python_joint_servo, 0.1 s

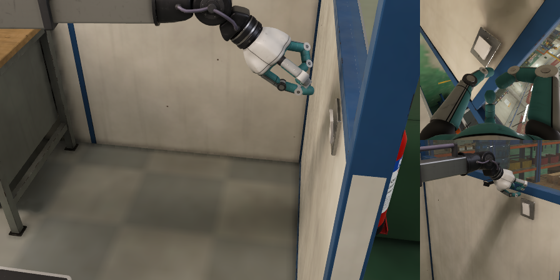R joints 83 168 168 -8 -42 12, 145 -954 1152, 0 -75 -66, -1 -66 75, 10, tips 0 0 147, 17 9 108, -17 10 108. Torso joints 834. Camera -692 -911 1647, 78 14 -60, 17 -99 -1
arm.servo_j([1.447, 0.168, 0.168, -0.145, -0.729, 0.201])
arm.gripper.move(0.010)
arm.move_thumb(0.000, 0.000, 0.147)
arm.move_index(0.017, 0.009, 0.108)
arm.move_middle(-0.017, 0.010, 0.108)
torso.move(0.834)

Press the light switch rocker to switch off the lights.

arm.servo_j([1.447, 0.168, 0.168, -0.146, -0.728, 0.201])
arm.gripper.move(0.009)
arm.move_middle(-0.017, 0.009, 0.108)
torso.move(0.806)
